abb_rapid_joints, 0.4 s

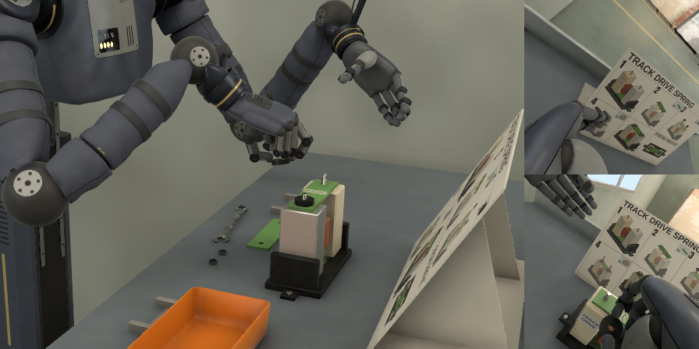R joints 35 25 -41 125 27 -86 43, 490 -36 167, 9 23 -97, 94 30 16, 13, tips 18 27 107, 17 65 108, 6 45 63, -10 42 56, -22 41 51. L joints 27 14 -2 118 40 -87 88, 577 125 265, 27 -91 -33, -81 -40 44, 96, tips 15 12 123, 21 -106 124, 4 -106 125, -13 -107 122, -28 -104 102. Torso joints 721. Base. Camera 1103 -1195 585, -46 83 -32, 87 50 3
T_ROB_R: MoveAbsJ [35.4,25.0,-41.3,125.3,27.1,-85.8,43.2], vmax, fine, tool0;
T_ROB_R: g_MoveTo 13.4;
T_ROB_R: Set_thumb [17.9,26.7,107.1];
T_ROB_R: Set_index [17.4,65.0,108.3];
T_ROB_R: Set_middle [6.4,45.2,62.6];
T_ROB_R: Set_ring [-10.4,42.3,55.8];
T_ROB_R: Set_little [-21.9,41.2,50.6];
T_ROB_L: MoveAbsJ [27.4,13.6,-2.2,117.6,39.8,-86.7,88.0], vmax, fine, tool0;
T_ROB_L: g_MoveTo 96.0;
T_ROB_L: Set_thumb [15.0,12.0,123.1];
T_ROB_L: Set_index [21.1,-105.6,124.2];
T_ROB_L: Set_middle [4.0,-106.2,125.3];
T_ROB_L: Set_ring [-12.6,-106.9,121.5];
T_ROB_L: Set_little [-28.2,-104.4,102.2];
Set_torso [720.5];
Set_base [0.0,0.0,0.0];

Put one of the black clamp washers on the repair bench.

T_ROB_R: MoveAbsJ [19.6,39.5,-40.9,133.1,21.7,-72.2,44.0], vmax, fine, tool0;
T_ROB_R: g_MoveTo 0.0;
T_ROB_R: Set_thumb [16.9,30.7,104.1];
T_ROB_R: Set_index [18.4,58.9,105.3];
T_ROB_R: Set_middle [6.4,44.3,63.1];
T_ROB_R: Set_ring [-10.6,42.5,55.5];
T_ROB_R: Set_little [-21.9,42.2,50.6];
T_ROB_L: MoveAbsJ [27.3,13.6,-2.2,117.5,39.8,-86.7,88.0], vmax, fine, tool0;
Set_base [-0.1,0.0,0.0];
